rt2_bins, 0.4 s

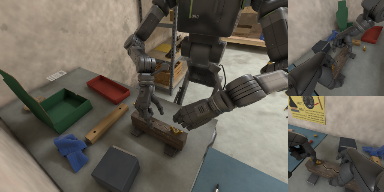R 558 21 910, 0 50 -87, 100 1 0, 42, tips 15 7 124, 15 86 126, 6 43 74, -10 41 66, -21 39 59. L 514 116 928, -26 -34 -90, -79 61 0, 34, tips 15 -13 125, 15 -80 126, 6 -44 74, -10 -40 66, -21 -39 59. Base. Camera 876 224 1354, -59 -48 -65, -57 82 -8

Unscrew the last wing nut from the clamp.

0 129 127 115 128 128 128 159 128 132 129 128 124 128 128 128 128 128 128 128 128 128 128 127 128 121 128 128 128 165 128 128 128 128 128 128 128 128 128 128 128 128 128 128 128 128 128 128
